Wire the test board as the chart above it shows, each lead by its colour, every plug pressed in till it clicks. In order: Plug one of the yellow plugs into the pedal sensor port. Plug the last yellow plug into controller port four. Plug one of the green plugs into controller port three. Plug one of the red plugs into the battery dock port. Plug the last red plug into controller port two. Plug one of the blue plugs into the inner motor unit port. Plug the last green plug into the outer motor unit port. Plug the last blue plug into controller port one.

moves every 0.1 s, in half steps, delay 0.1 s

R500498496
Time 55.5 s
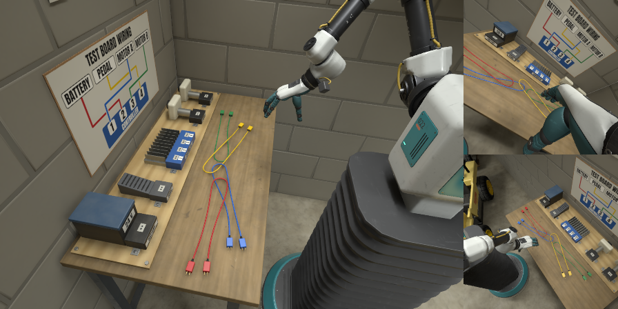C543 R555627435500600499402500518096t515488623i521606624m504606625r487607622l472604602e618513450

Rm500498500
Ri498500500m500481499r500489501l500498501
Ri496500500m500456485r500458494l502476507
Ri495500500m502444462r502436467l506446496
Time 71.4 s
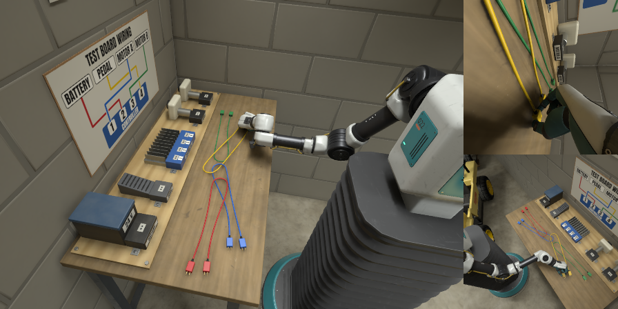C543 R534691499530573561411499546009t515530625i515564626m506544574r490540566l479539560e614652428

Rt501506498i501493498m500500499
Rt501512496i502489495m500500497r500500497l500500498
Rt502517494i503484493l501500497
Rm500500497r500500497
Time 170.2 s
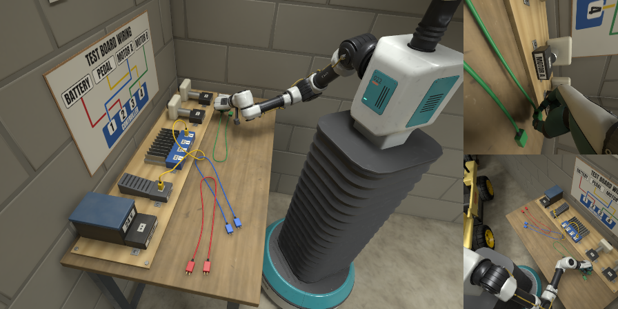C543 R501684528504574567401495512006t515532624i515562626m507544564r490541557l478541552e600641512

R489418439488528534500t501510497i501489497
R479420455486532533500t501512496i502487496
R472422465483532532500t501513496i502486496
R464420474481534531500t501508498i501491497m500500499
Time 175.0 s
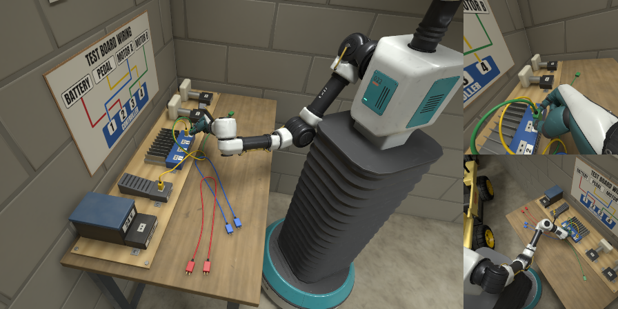C543 R471665457427567514519500598007t515532625i515562626m507545564r490543557l478542552e576650443

R460524501501500503500
R471528502501500503500
R485526499
R496520500
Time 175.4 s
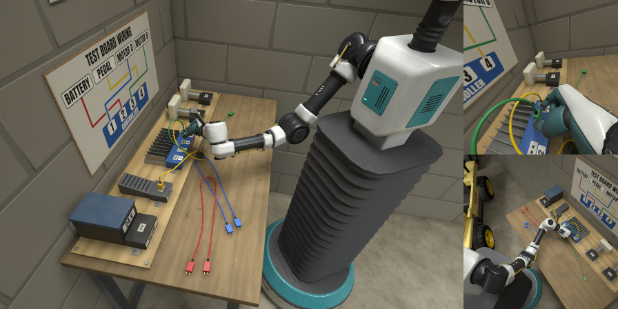C543 R462670457426566515519500598007t515532625i515562626m507545564r490543557l478542552e570646443

R501512498
R503506499
R503504499
R504502502
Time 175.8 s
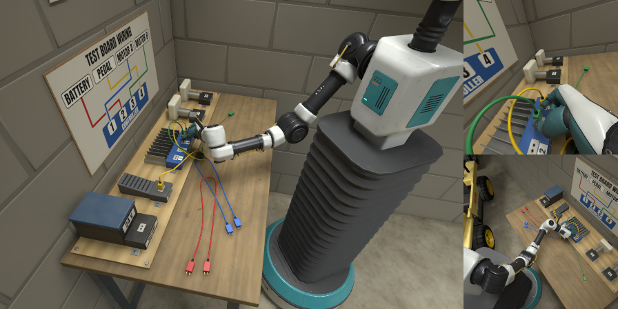C543 R462673458426566515519500598007t515532625i515562626m507545564r490543557l478542552e569646443

hold
R500500500
R497500496
R500500496i502491497
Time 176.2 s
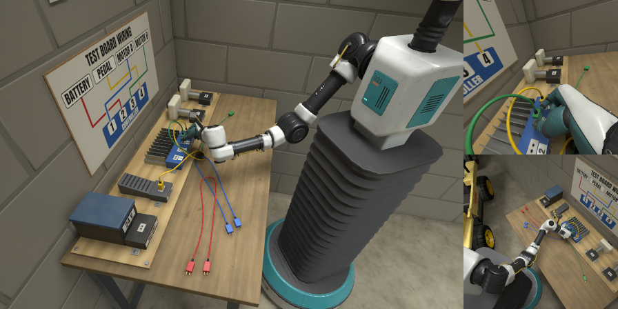C543 R461674458426566514519500598007t516532625i515562626m507545564r490543557l478542552e569646444

R505502494t500510497i502489497m500500499
R509502495t500512496i502488496l500500499
R510502498t500514496i501486496
R504504500t501515495i502485495
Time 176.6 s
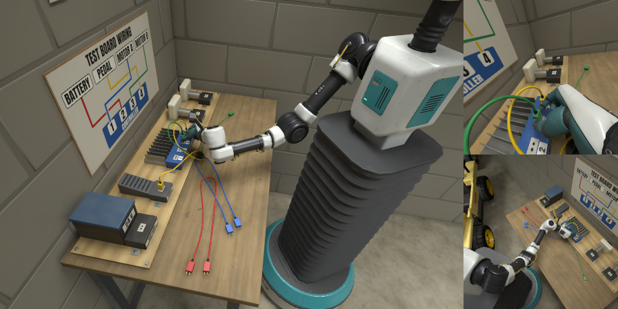C543 R462674457426566515519500598006t516532624i516562626m507545564r490543557l478542552e569646443

R499506502t501516495i503483494r500501499
R498508499m500501499
R501510498t500516495
hold
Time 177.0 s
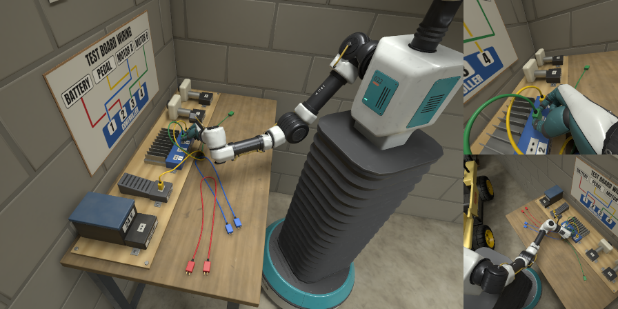C543 R462674457426565514519500598006t517532624i516562625m507545563r490543556l478542551e569646444

hold
hold
Rt501526490i504474489m500499501r500500501
R501508498t503538481i506463480
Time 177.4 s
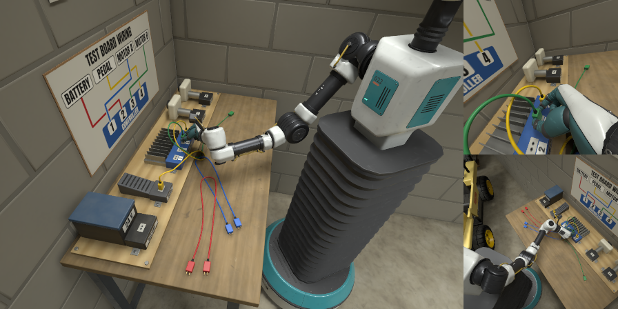C543 R462675457426565515519500598006t516533624i516562625m507545563r490543556l478542551e569646443

R501512498500494500500t503540479i508462478
R501514498500490500500i508461478r500500499
R502514496499504497500t503538480m500501500
R503516495499518497500m500501499
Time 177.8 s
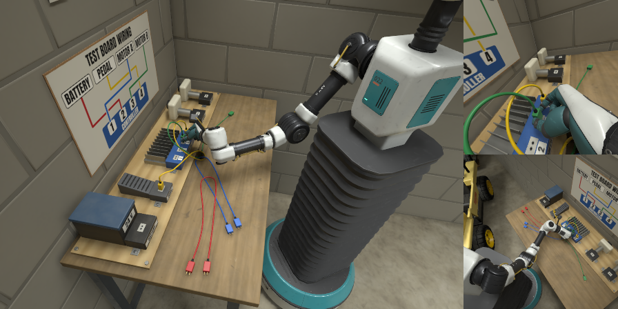C543 R462675458425565513517500599004t517534624i516562625m507545563r490543556l478542551e570646444

R501518494499506497500
R501522498499486497500
R502524496499494497500
R503526493499514497500
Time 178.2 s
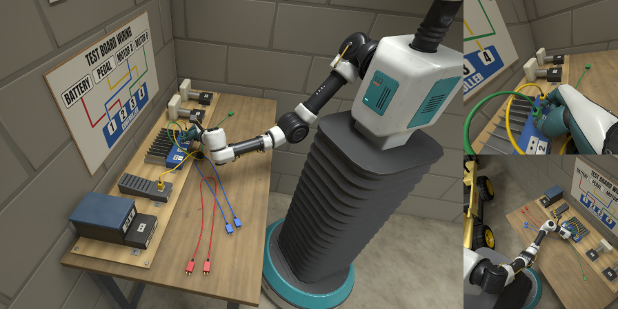C543 R461676457425565513517500599004t518535623i516563626m507545562r490543556l478542551e569646444

R500528491499508497500
R499530493500490496500
R500526496500490496500
R500526496497502496500
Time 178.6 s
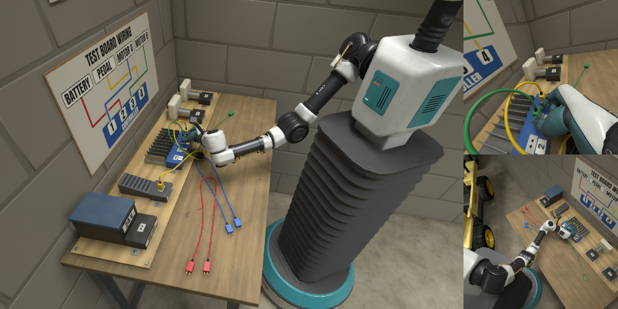C543 R462677457425564515518499598004t518536623i516564626m507545562r490543556l478542551e569645443

R500520496
R499514497497500496500
R501514498
hold
